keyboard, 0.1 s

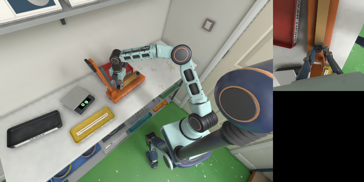R -86 767 568, 0 100 0, 92 0 -39, 28. Base. Camera 873, 5 82 57, 100 -6 0

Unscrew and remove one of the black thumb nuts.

> q11 x9
